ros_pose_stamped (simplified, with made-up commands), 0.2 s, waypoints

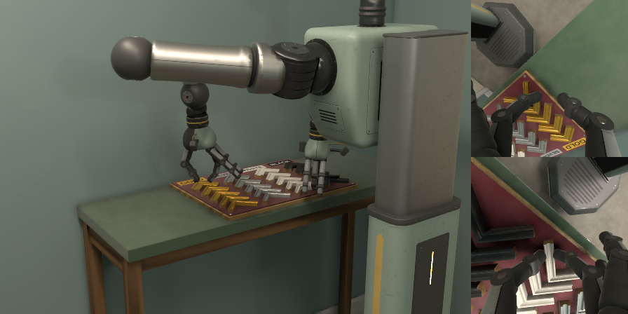R 356 -99 34, 0 8 -100, -70 71 5, 7, tips 0 -13 144, 23 78 145, 0 12 146, -23 78 145. L 373 295 129, -1 -8 -100, 71 70 -6, 22, tips 0 21 145, 23 -103 129, 0 -19 147, -23 -100 131. Base. Camera -981 1088 636, 80 -53 -28, -56 -83 -1
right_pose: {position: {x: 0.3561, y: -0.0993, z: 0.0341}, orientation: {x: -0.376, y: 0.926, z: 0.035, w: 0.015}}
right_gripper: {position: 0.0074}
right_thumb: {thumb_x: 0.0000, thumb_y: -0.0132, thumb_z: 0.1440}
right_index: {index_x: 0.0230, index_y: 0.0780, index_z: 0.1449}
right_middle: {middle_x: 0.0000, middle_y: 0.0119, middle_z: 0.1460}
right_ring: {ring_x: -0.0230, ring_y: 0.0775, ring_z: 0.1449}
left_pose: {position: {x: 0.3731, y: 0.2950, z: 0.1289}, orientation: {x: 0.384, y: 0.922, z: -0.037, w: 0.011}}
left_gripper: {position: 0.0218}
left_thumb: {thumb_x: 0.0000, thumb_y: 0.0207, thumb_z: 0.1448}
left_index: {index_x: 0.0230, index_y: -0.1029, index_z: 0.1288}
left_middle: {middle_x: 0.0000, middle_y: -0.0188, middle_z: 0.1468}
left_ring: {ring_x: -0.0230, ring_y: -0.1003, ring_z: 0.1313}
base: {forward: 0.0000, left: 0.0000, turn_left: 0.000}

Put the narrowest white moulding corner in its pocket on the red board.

right_pose: {position: {x: 0.3562, y: -0.0998, z: 0.0332}, orientation: {x: -0.376, y: 0.926, z: 0.038, w: 0.010}}
right_gripper: {position: 0.0085}
right_thumb: {thumb_x: 0.0000, thumb_y: -0.0143, thumb_z: 0.1440}
right_index: {index_x: 0.0230, index_y: 0.0776, index_z: 0.1450}
right_middle: {middle_x: 0.0000, middle_y: 0.0126, middle_z: 0.1456}
right_ring: {ring_x: -0.0230, ring_y: 0.0785, ring_z: 0.1445}
left_pose: {position: {x: 0.3736, y: 0.2950, z: 0.1287}, orientation: {x: 0.385, y: 0.922, z: -0.036, w: 0.010}}
left_gripper: {position: 0.0210}
left_index: {index_x: 0.0230, index_y: -0.1037, index_z: 0.1284}
left_middle: {middle_x: 0.0000, middle_y: -0.0182, middle_z: 0.1466}
left_ring: {ring_x: -0.0230, ring_y: -0.1026, ring_z: 0.1290}
base: {forward: 0.0001, left: 0.0000, turn_left: 0.000}
